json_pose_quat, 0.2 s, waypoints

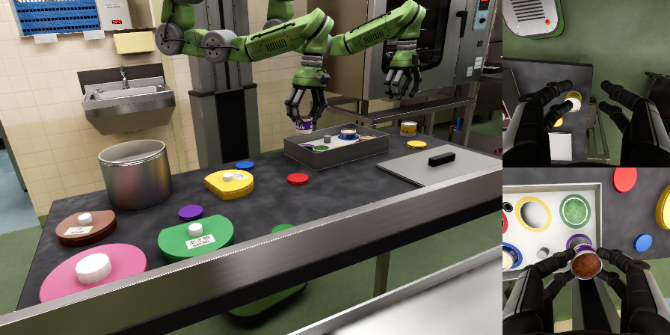R 422 -20 118, -3 -16 -99, -18 -97 16, 30, tips 19 -23 146, 18 23 146, -18 23 145, -18 -24 146. L 448 409 125, 0 0 -100, 14 99 0, 41, tips 19 29 146, 18 -28 146, -18 -29 146, -18 29 146. Base. Camera 1144 -657 376, -79 48 -39, 54 84 -7
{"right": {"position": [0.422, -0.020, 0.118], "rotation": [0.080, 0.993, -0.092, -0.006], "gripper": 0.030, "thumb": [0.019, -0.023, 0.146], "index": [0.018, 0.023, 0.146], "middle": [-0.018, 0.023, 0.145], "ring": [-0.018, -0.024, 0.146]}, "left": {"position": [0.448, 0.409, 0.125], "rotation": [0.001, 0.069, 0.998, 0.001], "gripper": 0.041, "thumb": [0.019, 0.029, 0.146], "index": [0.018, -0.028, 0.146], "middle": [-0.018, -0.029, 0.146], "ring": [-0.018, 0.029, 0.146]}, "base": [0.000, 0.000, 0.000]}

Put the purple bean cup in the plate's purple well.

{"right": {"position": [0.420, -0.014, 0.100], "rotation": [0.077, 0.994, -0.073, -0.006], "gripper": 0.015, "thumb": [0.018, -0.017, 0.144], "index": [0.018, 0.011, 0.142], "middle": [-0.018, 0.013, 0.143], "ring": [-0.018, -0.011, 0.142]}, "left": {"position": [0.448, 0.409, 0.124], "rotation": [0.001, 0.069, 0.998, 0.002], "thumb": [0.019, 0.028, 0.146], "middle": [-0.018, -0.028, 0.146]}}
